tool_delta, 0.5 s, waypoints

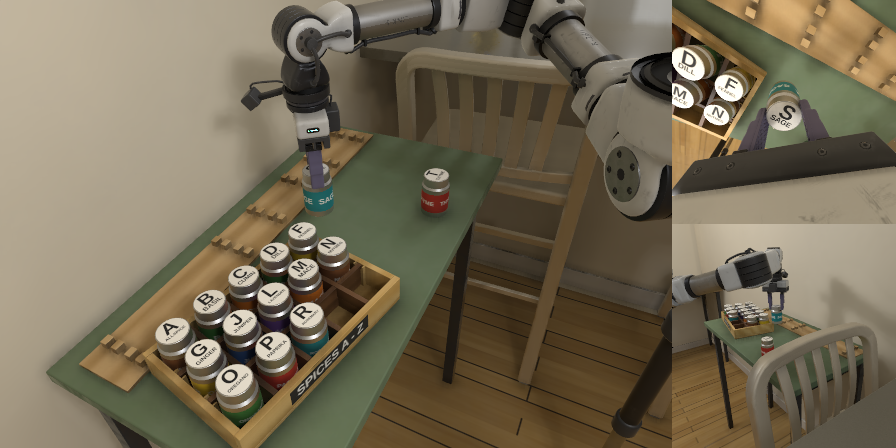R -63 444 698, 0 100 1, -15 -1 99, 43. Base. Camera 585, -4 62 78, 100 7 0

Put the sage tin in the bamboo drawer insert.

R499399454500500504491
